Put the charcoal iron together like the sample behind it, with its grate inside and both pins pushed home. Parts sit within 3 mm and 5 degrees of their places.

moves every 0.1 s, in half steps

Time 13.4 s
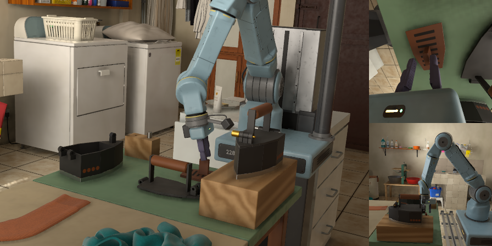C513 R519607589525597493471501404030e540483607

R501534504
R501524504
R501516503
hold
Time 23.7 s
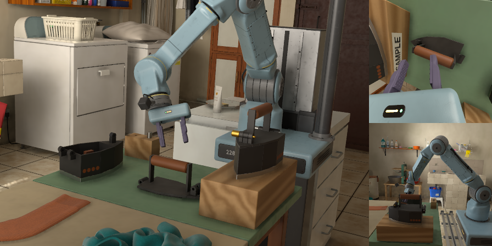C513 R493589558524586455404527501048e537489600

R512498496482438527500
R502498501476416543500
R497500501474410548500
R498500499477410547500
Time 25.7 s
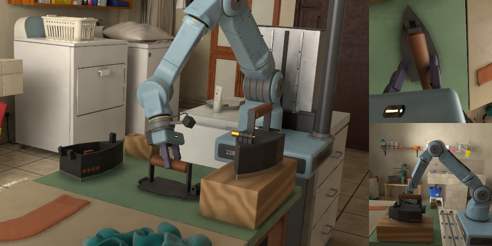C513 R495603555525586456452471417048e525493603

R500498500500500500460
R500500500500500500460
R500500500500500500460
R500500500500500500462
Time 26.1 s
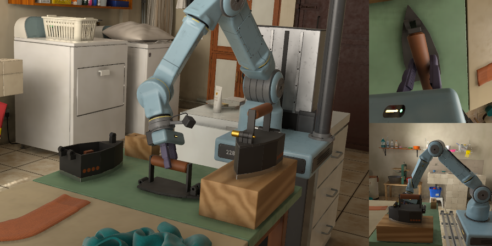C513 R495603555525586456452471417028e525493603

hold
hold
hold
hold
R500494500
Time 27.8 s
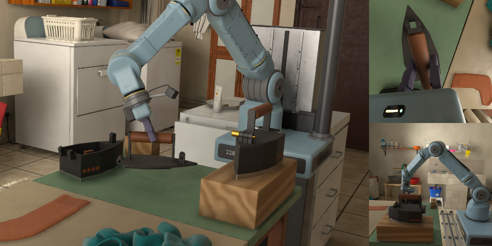C513 R484587560544586475500472404027e517493609

R471480511500466500500
R471478511500464500500
R471480511500464500500
R471480511498464499500
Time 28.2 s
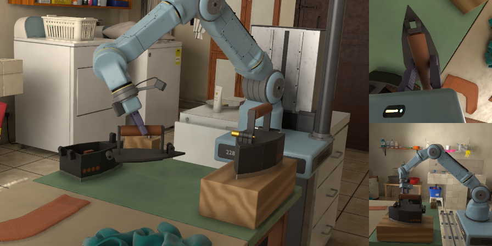C513 R478583562550586488526472408027e511497610

R469480510498464499500
R471478511500464500500
R471478511500464500500
R471480511500464500500
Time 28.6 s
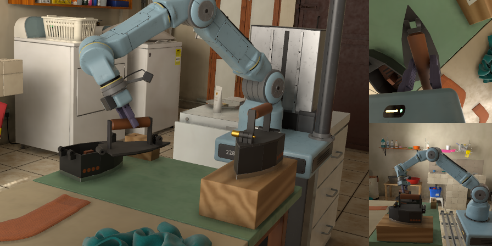C513 R471579565552586501550471419027e505502610

R468480512500466500500
R471480511500466500500
R473480510500468500500
R480486508500476500500
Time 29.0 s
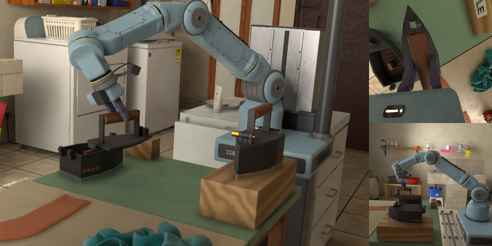C513 R465575567550586514568471433027e501508609

R488490504500486500500
R495494502500494500500
hold
hold
hold
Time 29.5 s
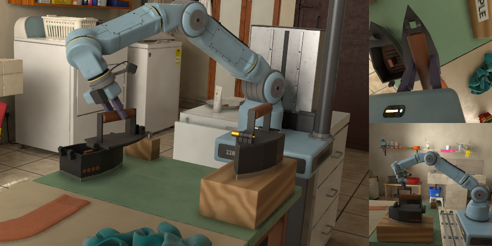C513 R464575567549586516571471436027e500509609

R492496506
R481496517
R463496532
R450494544
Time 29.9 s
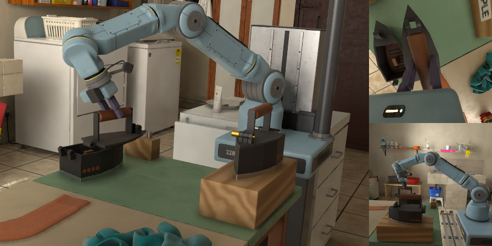C513 R460575571549586516571471436027e498511611

R441496551501500498500
R441498553
R445500548503500499500
R454502539503500497500
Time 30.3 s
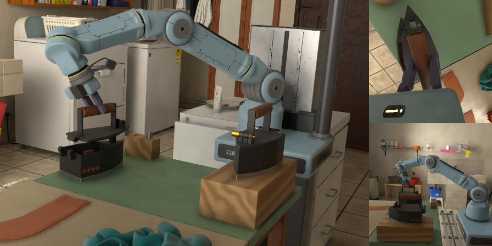C513 R447575582550585516571470436027e490517616

R471510522503500497500
R484516509503500497500
R494518500506500496500
R496518499506500496500
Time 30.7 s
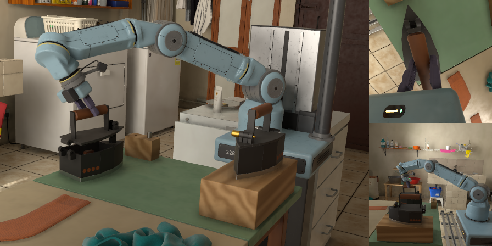C513 R442578585553583519570470435027e486526616

R499512497
R500506500503500499500
hold
hold
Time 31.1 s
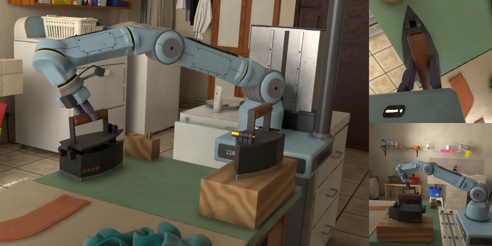C513 R442581584554582520570470435027e485529615

hold
hold
hold
R504502506496500505500
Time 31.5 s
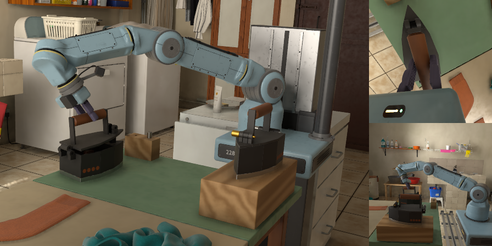C513 R442581584554582520570470435027e485529615

R506510506490500509500
R506514506490500509500
R503516503494500506500
R501510503
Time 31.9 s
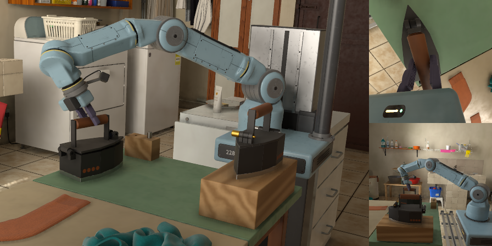C513 R443585585549586515571470437027e487521618

R501504503
hold
hold
hold
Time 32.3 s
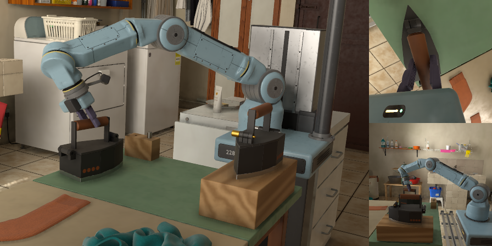C513 R443586586549586515572470437027e487520618

R500502500500500500517
hold
hold
hold
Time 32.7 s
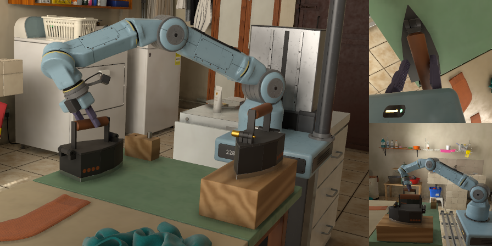C513 R443586585549586515572470437044e487521618

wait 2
R500498500
R501494498
R494478494
R481456489
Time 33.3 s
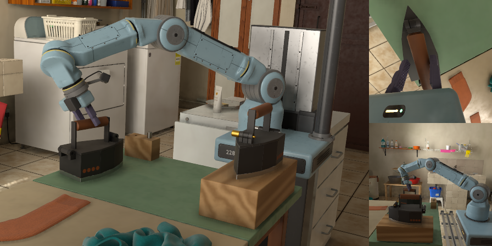C513 R443583585549586515572470437044e487521618

R487440500495494502488
R508426520487482506500
R527424537483474511500
R535442544481472512500
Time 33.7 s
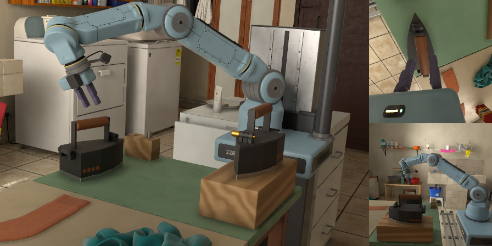C513 R444569588543589513580469448032e491509622

R542470549481470512500
R546490557481470512500
R551514560481472512500e557420550
R551534565483472513500
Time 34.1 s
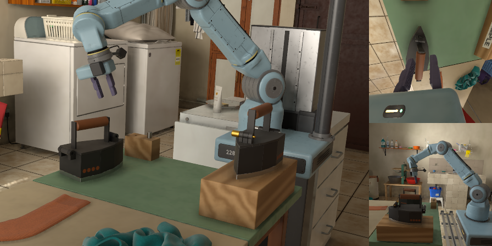C513 R453566600532594507591471471032e504488634

R555546566483472513500
R554550568481472512500
R558554571481470512500
R558554569483470513500
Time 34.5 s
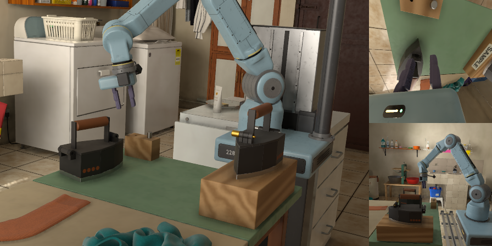C513 R465577615523597500597477496032e512478645

R557552567483472513500
R555550566483472513500
R546542557486476510500
R533530539489484507500
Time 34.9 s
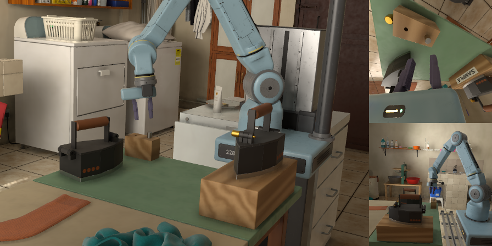C513 R477588629515598491597487518032e516474655

R517518523492476506500
R507506511491448507500
R502502501490424509500
R500500500490418509500
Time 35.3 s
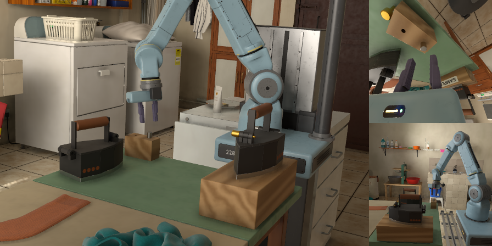C513 R479590632513598489585494552032e516473660

R500500500491434507500
R500500500495468502500
R500500500
R500500500500498500500
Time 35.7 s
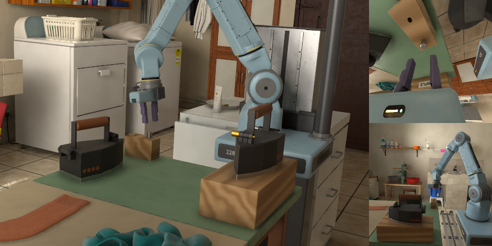C513 R479590632514598489566499576032e515474663

R500500500500500500500
R498508499
R496526499
R496540499
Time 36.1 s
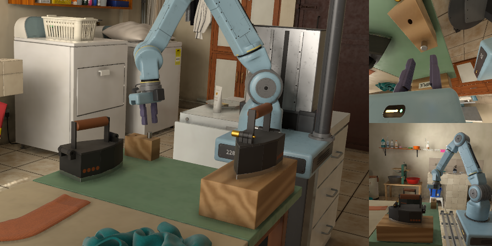C513 R479593632514598489565499576032e512475663

R495544496
R495538496
R497526497
R499514497
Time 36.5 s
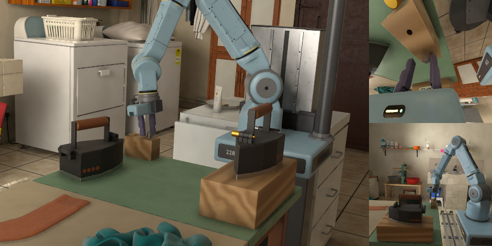C513 R478601631514598489566499576032e506480662

hold
hold
R499498502500500500468
hold
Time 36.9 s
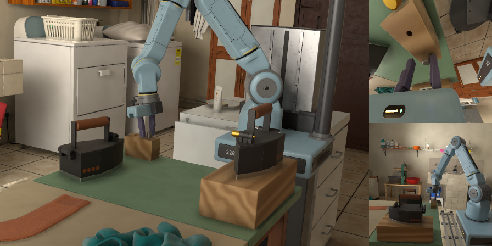C513 R478601631514598489566499576030e505480661

R500500500
hold
hold
hold
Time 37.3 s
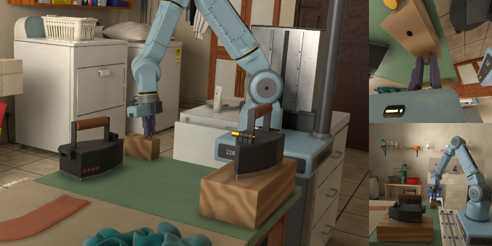C513 R478601631514598489566499576013e505480661

hold
hold
R500492500
R500480500
R500462500
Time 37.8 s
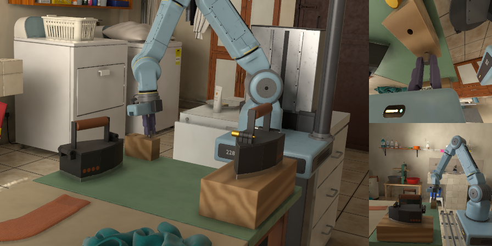C513 R478599631514598489566499576013e507479662

R500448500
R500434500
R500426500502500501500
R498414499506500506500
